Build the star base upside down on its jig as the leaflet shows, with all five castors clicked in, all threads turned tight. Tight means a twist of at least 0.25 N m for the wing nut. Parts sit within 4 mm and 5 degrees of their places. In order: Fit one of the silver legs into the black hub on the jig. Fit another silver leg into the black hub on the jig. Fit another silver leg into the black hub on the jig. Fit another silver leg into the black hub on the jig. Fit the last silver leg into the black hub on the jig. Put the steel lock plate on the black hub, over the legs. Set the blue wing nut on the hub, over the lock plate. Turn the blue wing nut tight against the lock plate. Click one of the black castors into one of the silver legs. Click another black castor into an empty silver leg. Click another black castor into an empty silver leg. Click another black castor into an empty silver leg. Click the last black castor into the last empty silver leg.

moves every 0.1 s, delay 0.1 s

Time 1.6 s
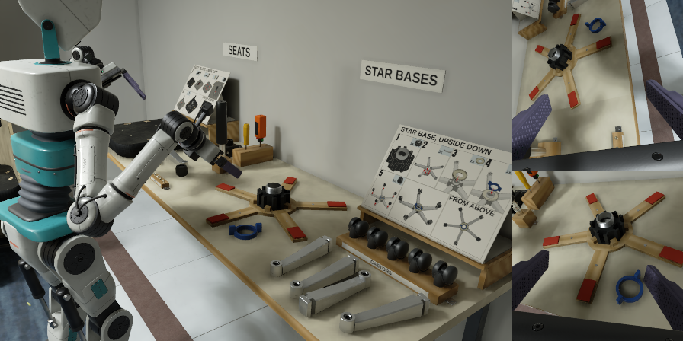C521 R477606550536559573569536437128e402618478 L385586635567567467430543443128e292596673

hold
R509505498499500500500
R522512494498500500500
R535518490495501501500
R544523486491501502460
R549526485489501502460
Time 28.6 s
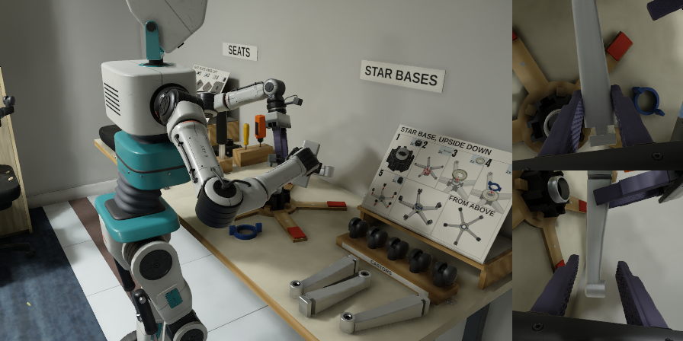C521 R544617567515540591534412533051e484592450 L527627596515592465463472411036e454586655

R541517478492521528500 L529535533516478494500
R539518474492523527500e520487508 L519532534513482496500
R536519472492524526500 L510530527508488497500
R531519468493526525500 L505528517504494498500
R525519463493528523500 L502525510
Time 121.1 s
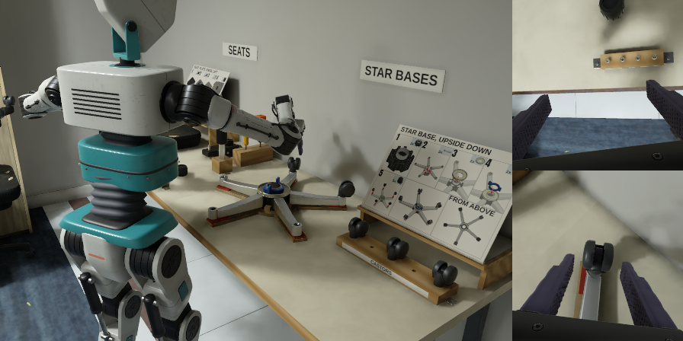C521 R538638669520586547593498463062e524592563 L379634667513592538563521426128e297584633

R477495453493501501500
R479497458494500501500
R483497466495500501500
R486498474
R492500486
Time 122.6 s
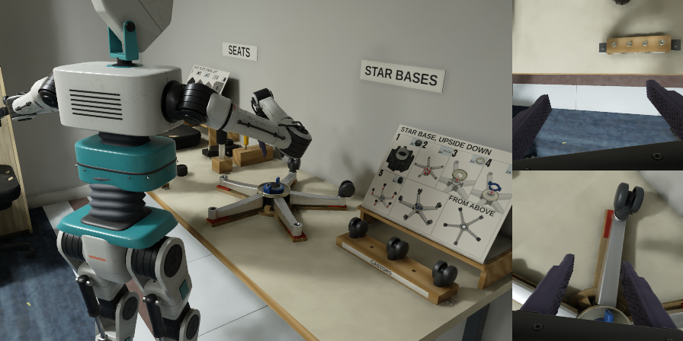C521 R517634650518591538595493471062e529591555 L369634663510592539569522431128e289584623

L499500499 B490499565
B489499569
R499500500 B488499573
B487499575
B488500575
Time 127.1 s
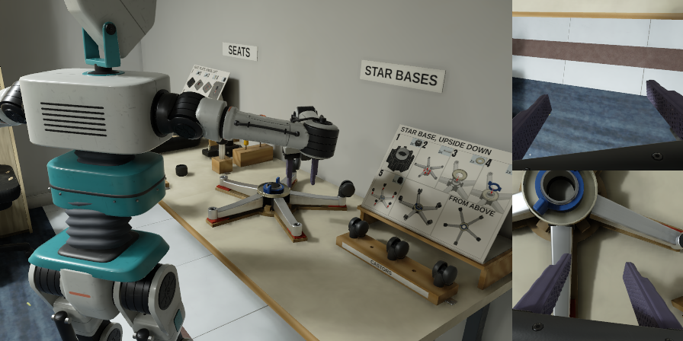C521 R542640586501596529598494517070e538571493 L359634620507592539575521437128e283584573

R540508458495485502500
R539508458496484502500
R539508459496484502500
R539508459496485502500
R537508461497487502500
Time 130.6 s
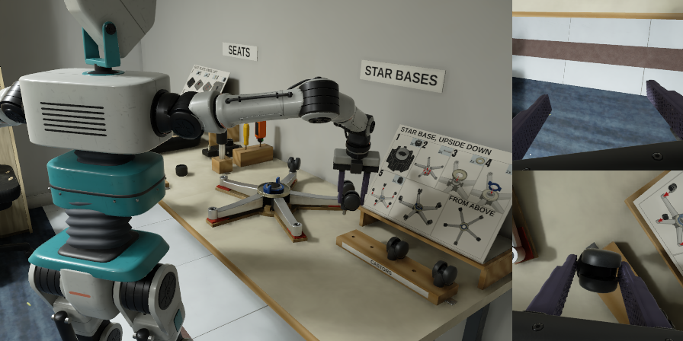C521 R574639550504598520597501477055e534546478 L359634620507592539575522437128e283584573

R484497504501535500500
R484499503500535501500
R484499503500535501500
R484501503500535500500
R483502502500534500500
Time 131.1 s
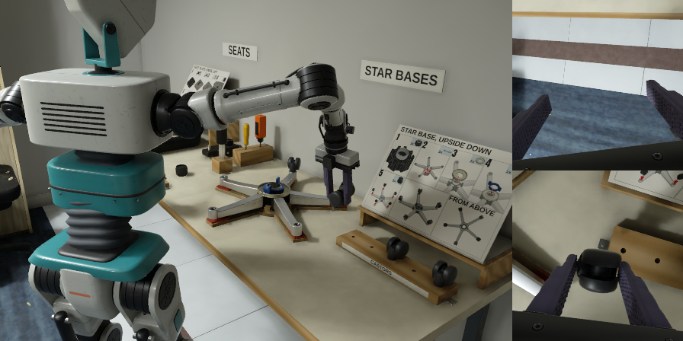C521 R565638552516598514563501422055e533538479 L359634620507592539575522437128e283584573

R480504503500529500500
R478507504500522500500
R480512504500513500500
R484516504
R491512502
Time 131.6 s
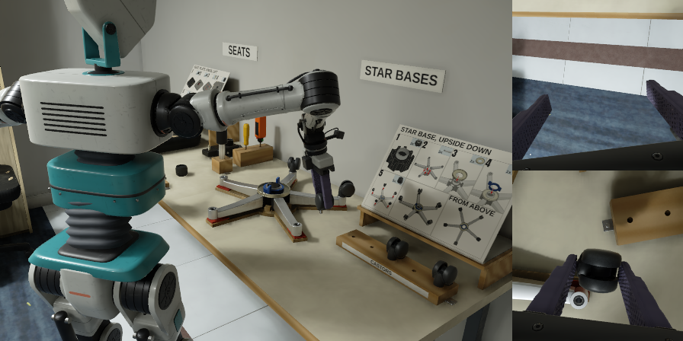C521 R554642553521598506526500404055e535542482 L359634620507592539575522437128e283584573

hold
hold
hold
R489500498
R478501496
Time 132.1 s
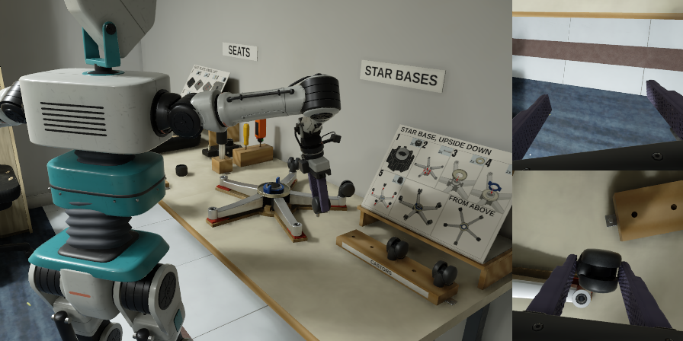C521 R552644553520598506526500404055e535544483 L359634620507592539575522437128e283584573

R470502494
R466503494499500501500
R472504495
R481507496
R491508497500500501500
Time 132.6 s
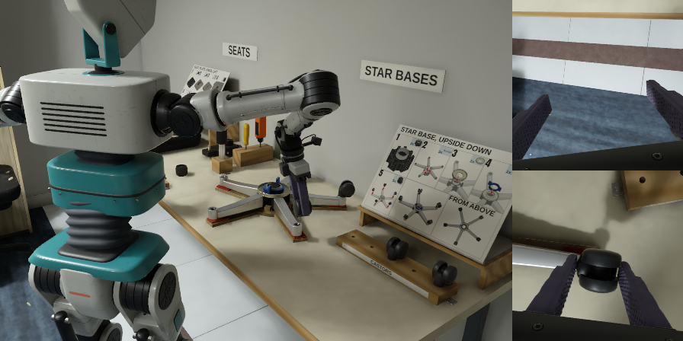C521 R537646550520598505526500404055e535542483 L359634620507592539575522437128e283584573

R497508499
R500509500
R500510501
R500511501
R499513501
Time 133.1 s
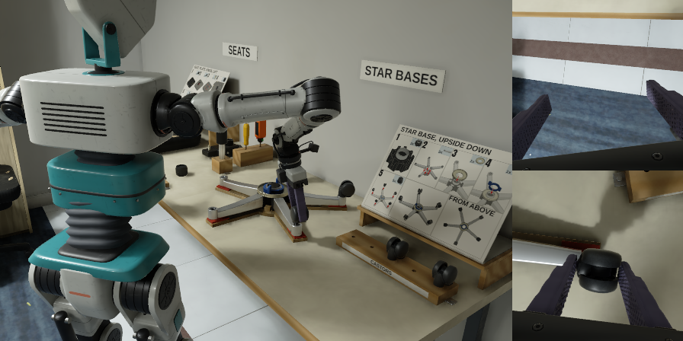C521 R536651549520598505526499404056e536546483 L359634620507592539575521437128e283584573

R500513500
R500512500
R500514500
R500516500
R500517500
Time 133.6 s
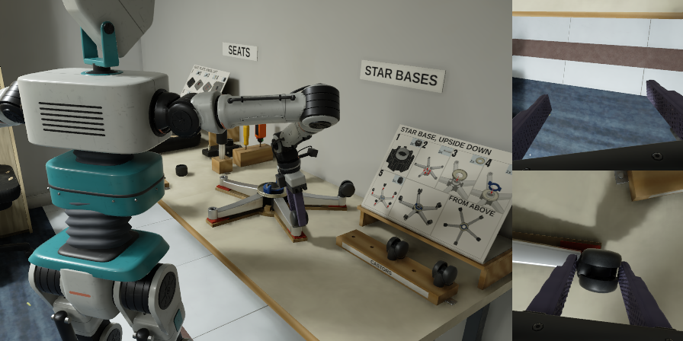C521 R536655549521598505527499404056e536550484 L358634620507592540575521437128e283584573

hold
hold
R500509500
R500503500500501502515
R500502500
hold
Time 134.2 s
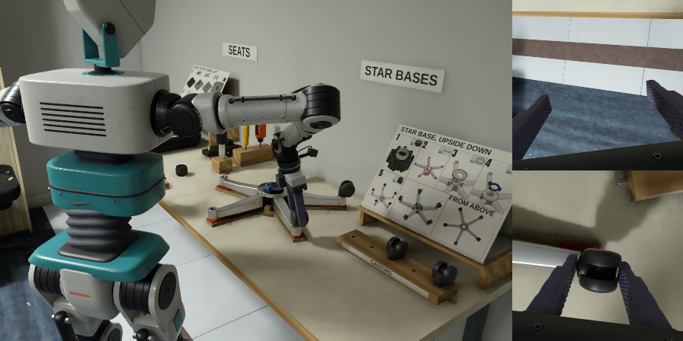C521 R536655550521598505527499404055e536550484 L359634620507592539575521437128e283584573

hold
R500500500
hold
R500497500
R500484501
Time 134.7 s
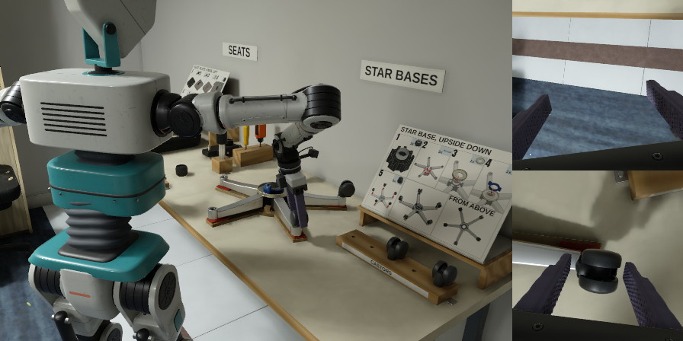C521 R536655549520598505526500403070e536550484 L359634620507592539575522437128e283584573

R501469500
R508463498500502500500
R518467497500505500500
R537481495499515501500
R553496491497525501500
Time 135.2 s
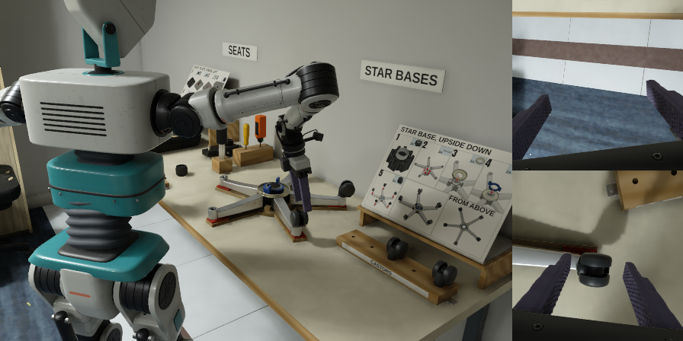C521 R540640549520598504522500403070e533537481 L359634620507592539575521437128e283584573

R558505486497530500500
R558508482497532499500
R556509475496532498500
R554510469496532496500
R552510465496532494500
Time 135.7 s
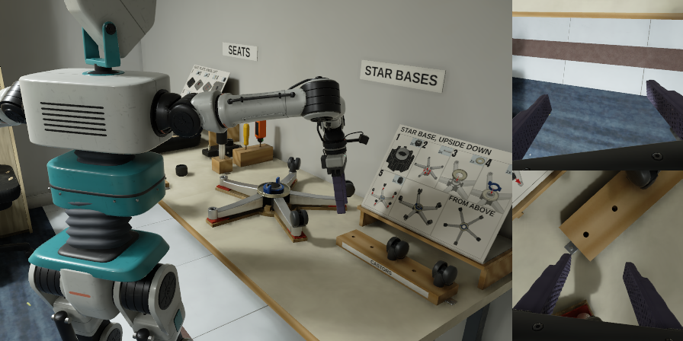C521 R571641542517598488467494406070e536548484 L359634620507592539575521437128e283584573

R550509462496531493500
R546508461496529493500
R541508462496525493500
R532507468497516495500
R524505477498507496500
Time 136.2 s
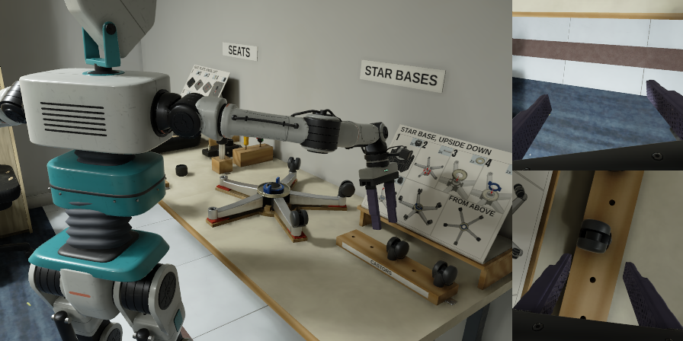C521 R597646522516595473421495439070e537567486 L359634620507592539575521437128e283584573

R514502487
R505501496499500499500
R501500500
hold
R500502500
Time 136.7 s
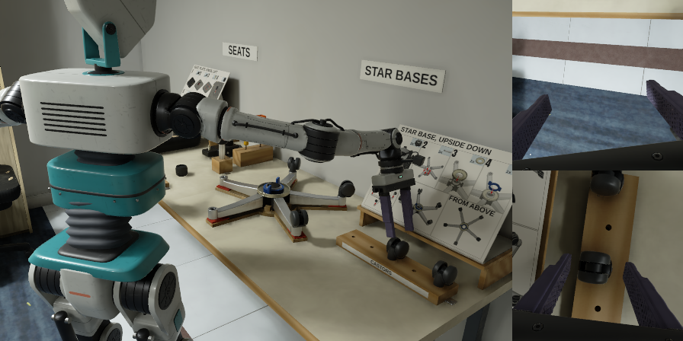C521 R604647516516594470417496444070e537571488 L359634620507592539575522437128e283584573

R500509500500500499500
R500517501
R499523501
R500524500500499499500
R500521499
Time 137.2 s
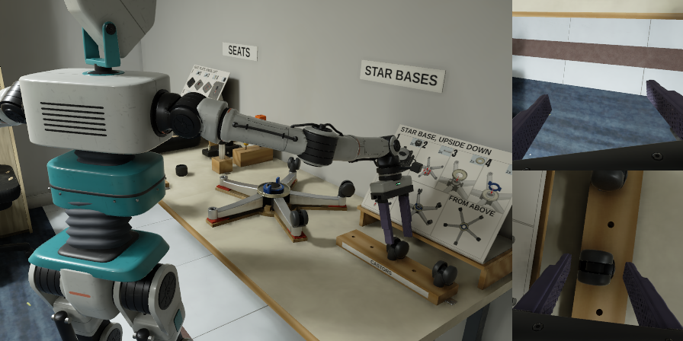C521 R604654516517594470417497444070e537575489 L359634620507592539575521437128e283584573

R500516499500500500460
R500510500500500500460
R500503501500500500460
hold
R500499500500500500490
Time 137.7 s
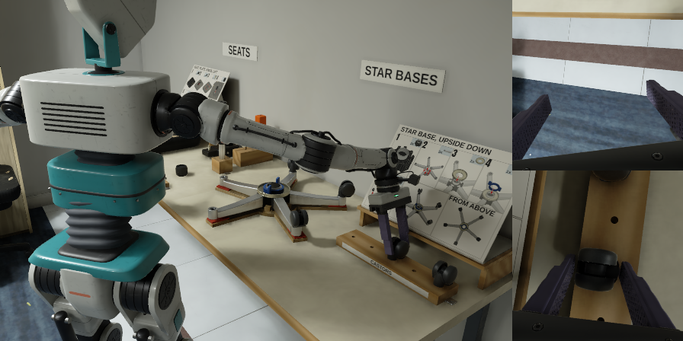C521 R604661516518594470418497443056e536579490 L359634620507592539575521437128e283584573

R500499500500500500490
R500497500500500500490
R500484500
R499469501
R493460507500499500500
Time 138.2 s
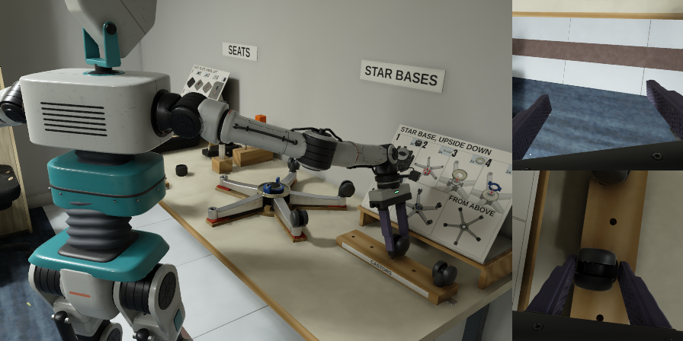C521 R604657516518594470418498443056e536577489 L359634620507592539575522437128e283584573

R486460514500496500500
R476467525500489500500
R466475536500481501500
R461486541500473501500
R461494542500467501500
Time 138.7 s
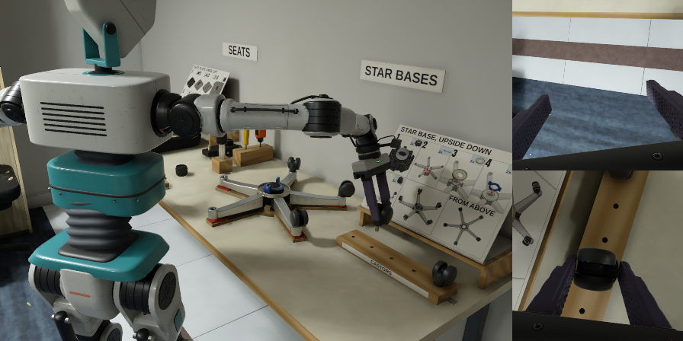C521 R591639529525593475432498426056e537556485 L359634620507592539575522437128e283584573

R461498542500465501500
R462500543500465501500
R461501543501465501500
R459501542501465501500
R457500540501465501500
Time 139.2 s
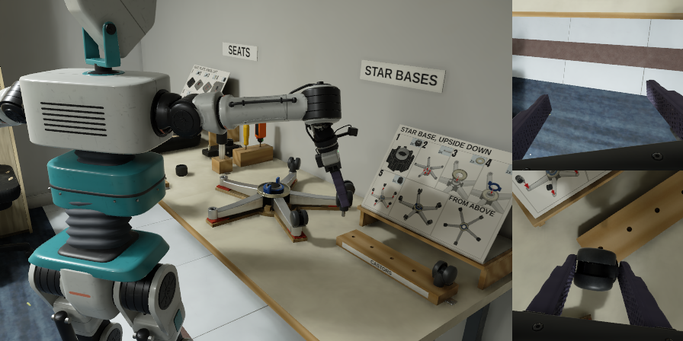C521 R568638551535593495493497400056e536549484 L359634620507592539575522437128e283584573

R456501538500465501500
R454501537500465500500
R453501534501465500500
R451500531501465501500
R448500529500465501500
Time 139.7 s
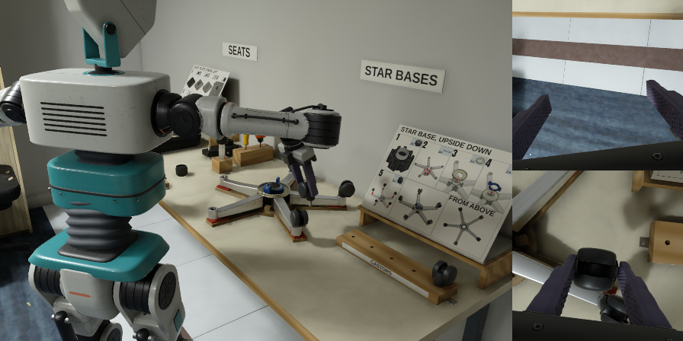C521 R542638570530594518558497418056e537563485 L359634620507592539575522437128e283584573

R446501527500465501500
R446501524500465501500
R445500520500465501500
R443500517500465501500
R442501515500465501500
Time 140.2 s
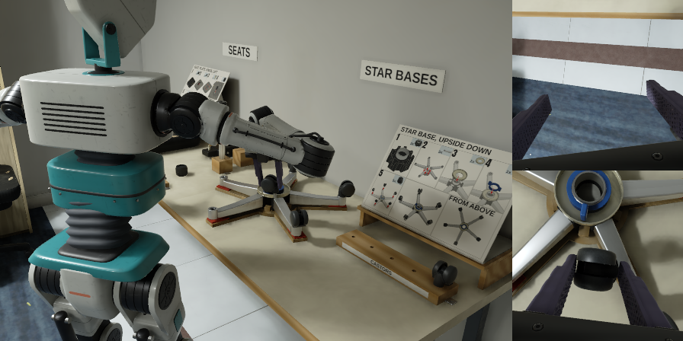C521 R511639582511594532596498473056e535582492 L359634620507592539575522437128e283584573

R442501513500465501500
R441501511500465501500
R441501509499466501500
R441502509499471501500
R443503510500478501500
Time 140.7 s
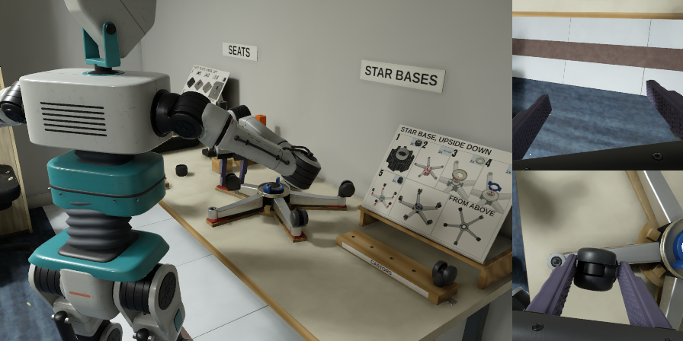C521 R477639587488594531592499538056e530596507 L359634620506592539575522437128e283584573

R451505509500486501500
R460508507500493501500
R470512505
R479514503
R489510501
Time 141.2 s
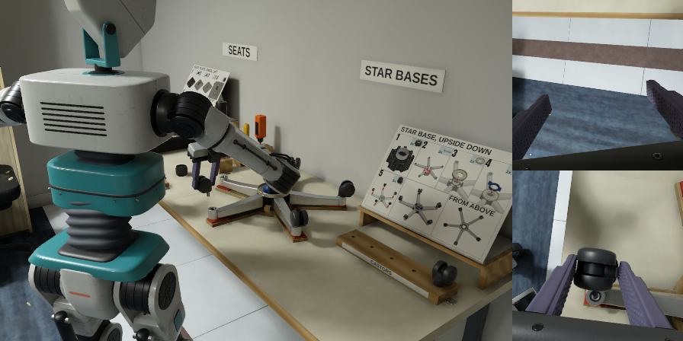C521 R454644590482594528584500555056e519607524 L359634620507592539575522437128e283584573

hold
R500500500
hold
R501499499
R505499493
R510499485
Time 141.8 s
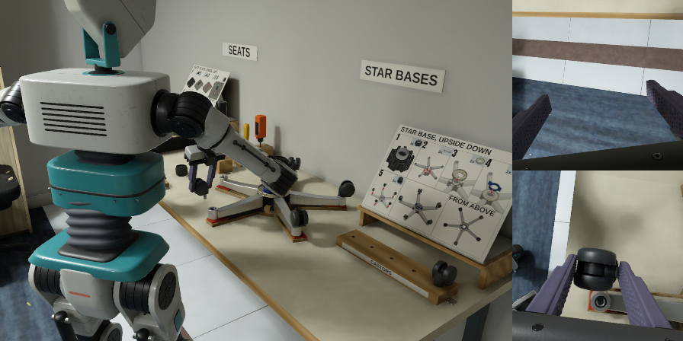C521 R453646590482594528584500555056e517609524 L359634620507592539575521437128e283584573

R514499479501500500500
R516500476
R512502480
R508505487
R504507494
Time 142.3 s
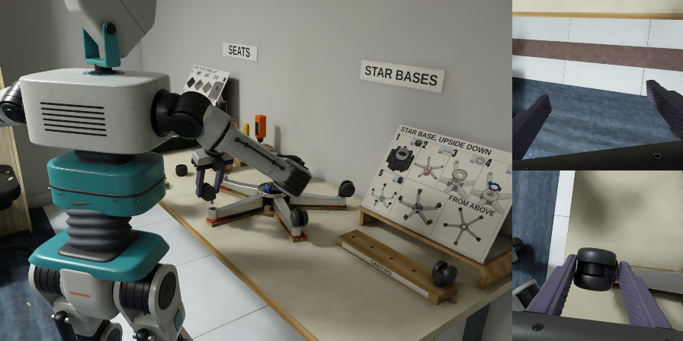C521 R460646579482594529584499554056e525604511 L359634620507592539575521437128e283584573

R502508499
R501509500
R500509500
R500511500
R501515500
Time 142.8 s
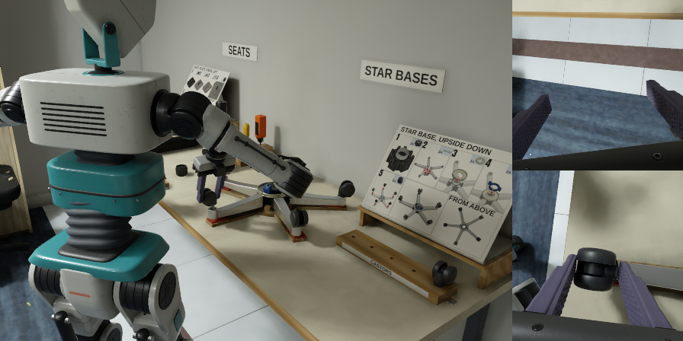C521 R461651579481594529584500555056e525603507 L359634620507592539575522437128e283584573

R501515500
R501512500
R501511500
R501513500
R501513500
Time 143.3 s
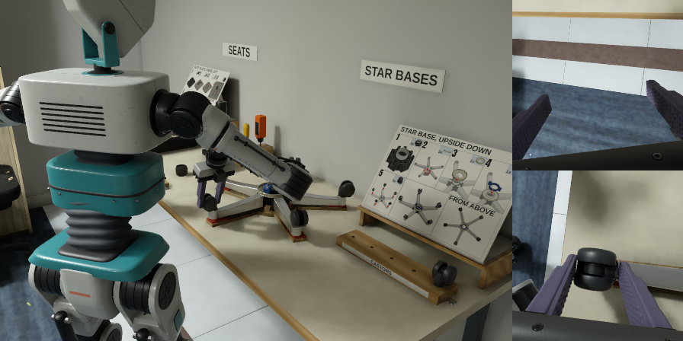C521 R461655579482594530584499554056e525604505 L359634620507592540575522437128e283584573

hold
hold
R501506501
R501501501499500500515
R501500501
hold
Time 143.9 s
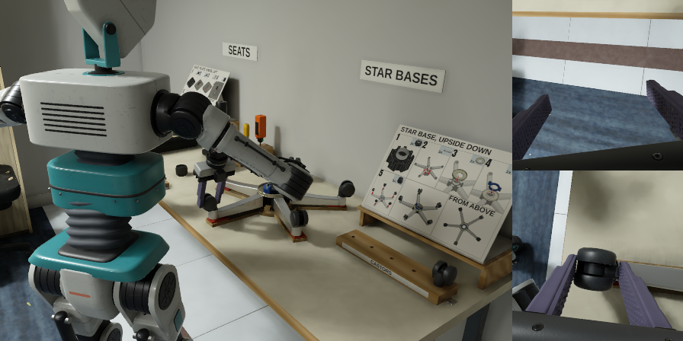C521 R461655579481594529584500555056e525604505 L359634620507592539575521437128e283584573

hold
R500499500
hold
R500497499
R500484500
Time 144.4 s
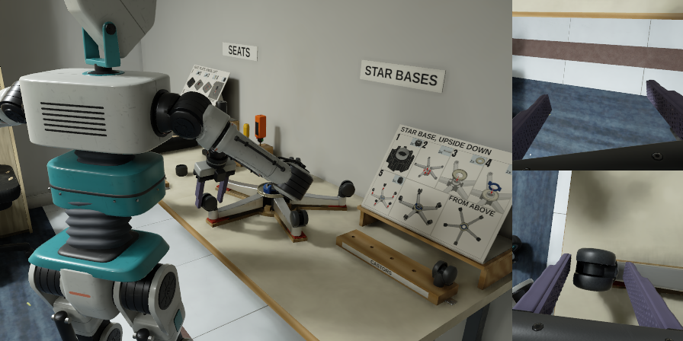C521 R461655579482594529584499554071e525604506 L359634620507592539575522437128e283584573

R501470500
R508465496
R518467491499501500500
R535477484499505500500
R548489479499508499500
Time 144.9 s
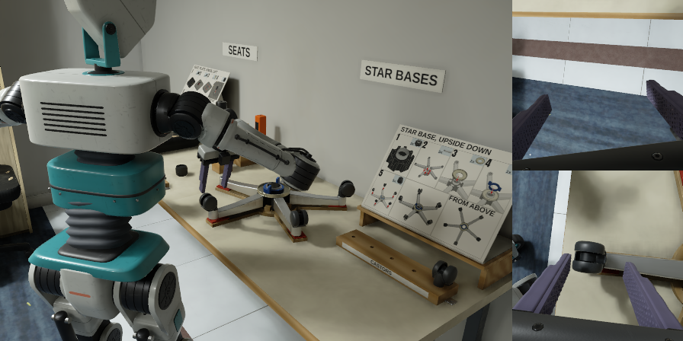C521 R467639576482594529585500553071e529597507 L359634620507592539575521437128e283584573

R548497478498509499500
R544500481498510499500
R543501482498511498500
R545501480498513498500e494413478
R550501478499515498500e484423482
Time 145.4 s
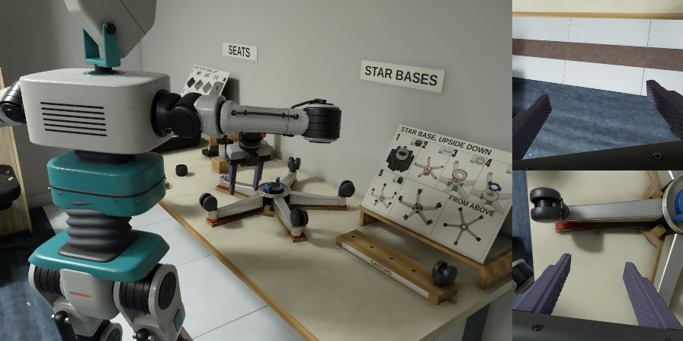C521 R493638566490595529593499535071e537559485 L359634620507592539575522437128e283584573

R555501477500516498500
R557501475500516498492
R558501473500517498500
R557502472500517498500
R556502471501517498500
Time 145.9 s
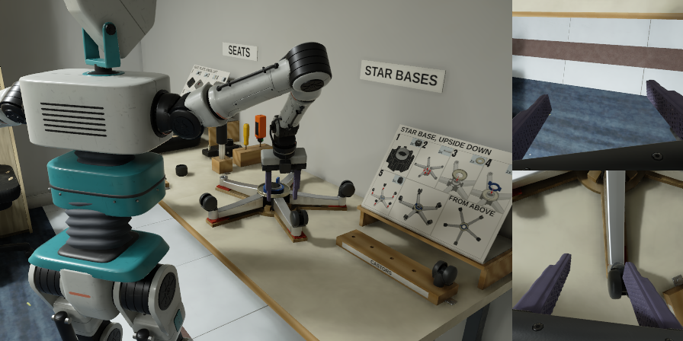C521 R525638553503595530600496504069e527528476 L359634620507592539575521437128e283584573

R555501470501517497500
R555501468501517497500
R554501467502517498500
R554502466502517498500
R553502466502517497500
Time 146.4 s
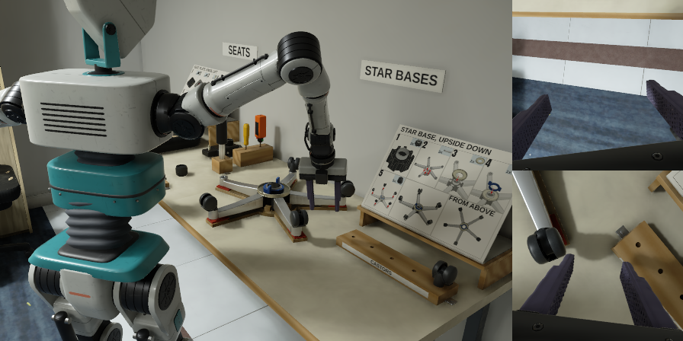C521 R556639537516594530596493471063e522523469 L359634620507592539575521437128e283584573

R552501465503517497500
R551501463504517497500
R550501462504517498500
R550501462505516498500
R550501461505516497500
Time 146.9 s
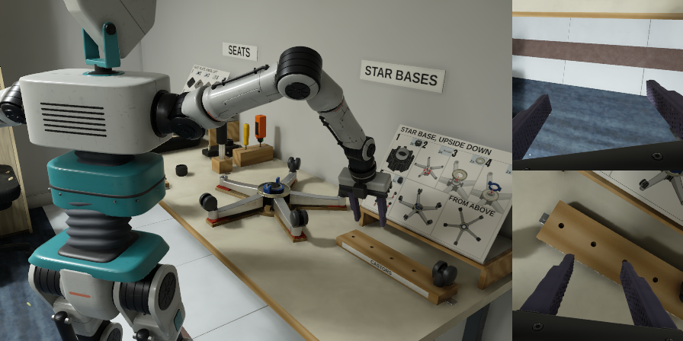C521 R586640518529591530581494441063e521529462 L359634620507592539575521437128e283584573

R549502460505516497500
R549503460505515497500
R549504461505514497500
R546507463504511498500
R541511466503508499500
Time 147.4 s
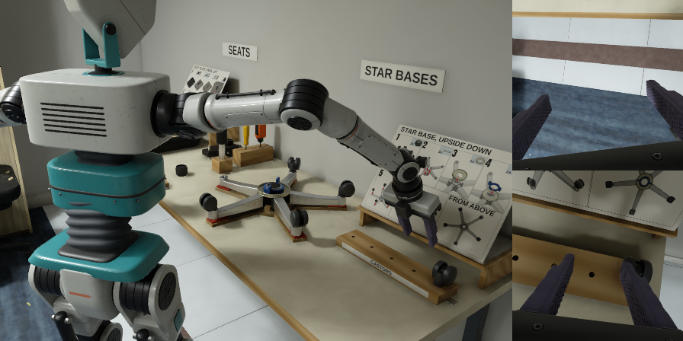C521 R614642497541586530561499421063e524544458 L359634620507592539575521437128e283584573

R531515474501505499500
R521518484500502499500
R511512492
hold
hold
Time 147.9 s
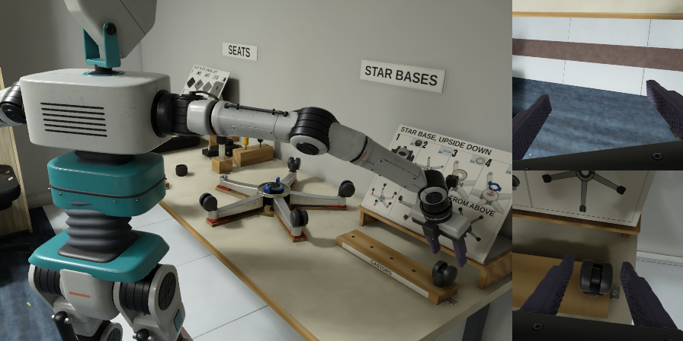C521 R627648488543585530557501418063e530559464 L359634620507592539575521437128e283584573

hold
R499510499
R499520499
R499525500
R500523500e502517507
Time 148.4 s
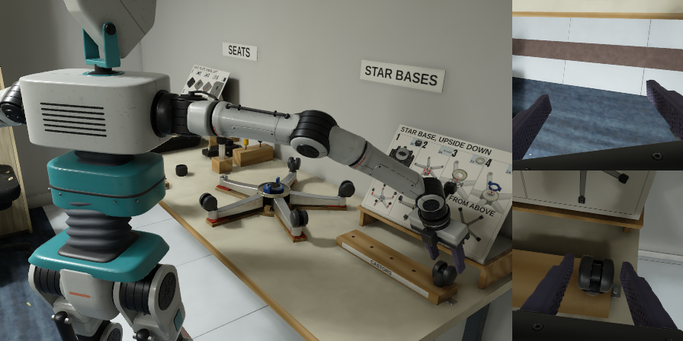C521 R626654487543585530556500417063e531561466 L359634620507592539575521437128e283584573

R502514499499500499500e498520498
R501510500e493523492
R499510500e491527491
R499510500500501501460e493526496
R500506500500501501460e496516500
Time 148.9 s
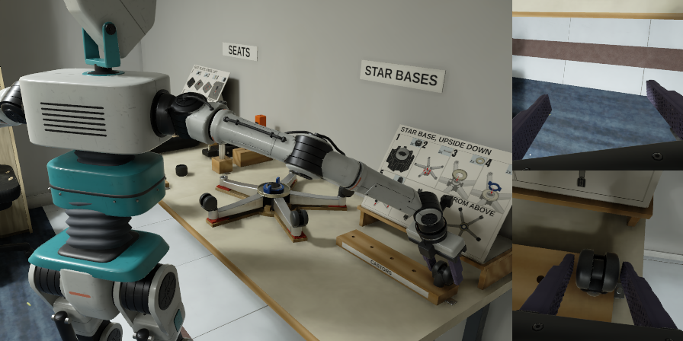C521 R626662487544585529556499417063e529573464 L359634620507592539575521437128e283584573

R500502500500500500460
R500500500500500500460
R500500500500500500490
R500500500500500500490
R500499500500500500490
R500487500
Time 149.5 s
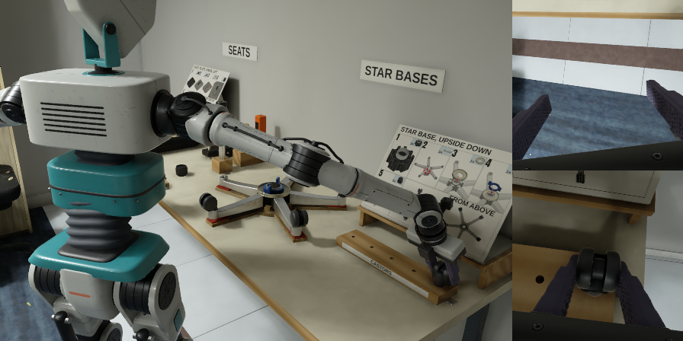C521 R627663487543585529556500417047e528577464 L359634620507592539575522437128e283584573

R499472500
R497461503500499500500
R494456508
R485457519500496500500e485475478
R476460531500493499500e484478477
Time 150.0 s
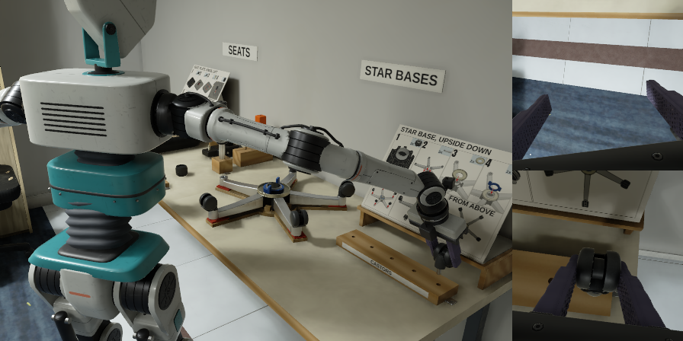C521 R625648489543586529556500417047e526566458 L359634620507592539575522437128e283584573

R469470540501490499500e485484481
R464481546501487500500e487490487
R461491549501484501500
R460497549501483501500
R459500549501482500500
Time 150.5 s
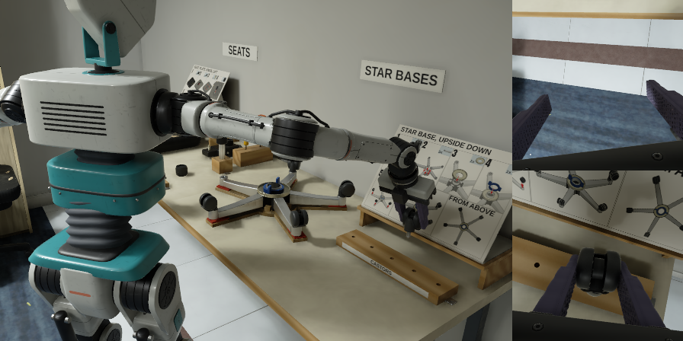C521 R606633510537585537572499431047e519557448 L359634620507592539575522437128e283584573

R459501549501482500500e501501501
R460500550500482501500e504503504
R460500549500482501500e507503507
R459500549501482500500
R459500548501482500500
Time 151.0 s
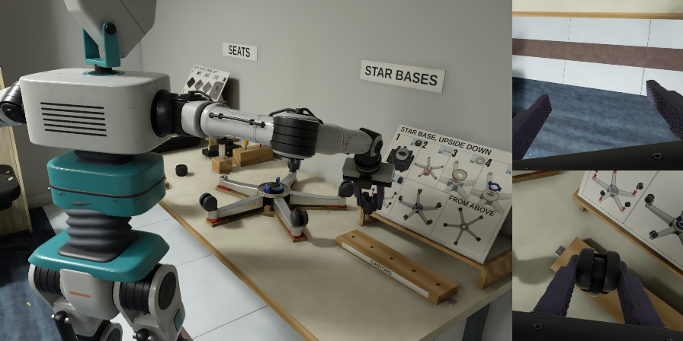C521 R583633536522585547591499459047e520557450 L359634620507592539575522437128e283584573

R459500548500482500500
R459500548500483501500e515505518
R459500548501483501500
R460500547501482500500
R459500547500482500500
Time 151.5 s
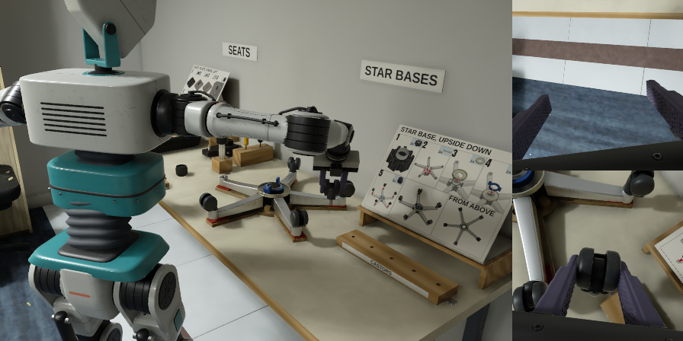C521 R559634562505585553600500492047e527558460 L359634620507592539575522437128e283584573

R459500547500483500500
R459500547501483500500
R459500546501483501500
R460500546500483501500
R460500546500483500500
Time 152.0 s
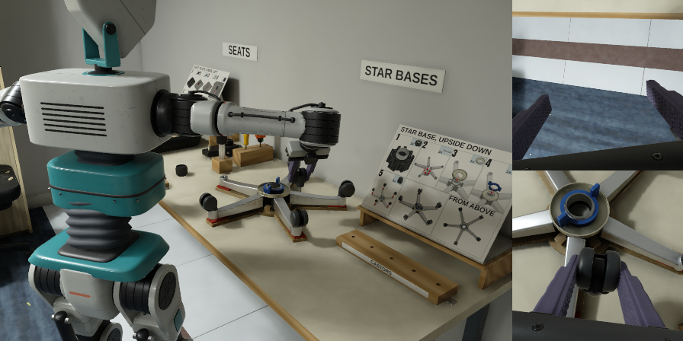C521 R534634588486585551597500526047e536560480 L359634620507592539575522437128e283584573

R460500546501483500500
R460499546501483500500e505502552
R459500545501483500500
R460499546501483500500
R460501545500483500500
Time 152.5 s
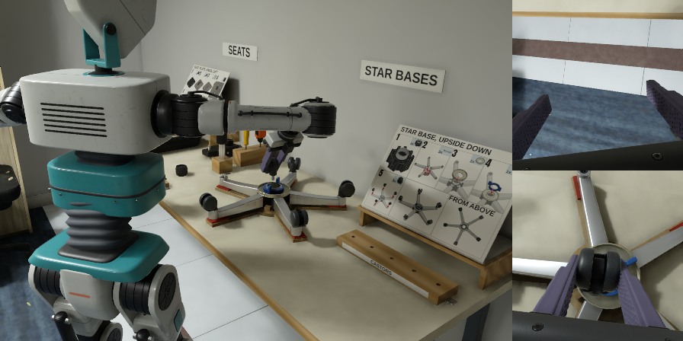C521 R511634613470584544582500557047e538563509 L359634620506592539575522437128e283585573

R461501545501485500500
R462504544501489500500
R464508543501492500500
R469513537501495500500
R476518529500498500500
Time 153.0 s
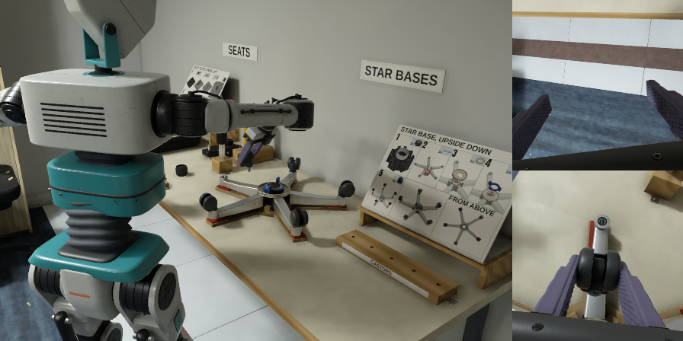C521 R488636637459584535565500576047e528567540 L359634620506592539575522437128e283585573

R485521519
R492523511501500500500
R497516505
R499506501
hold
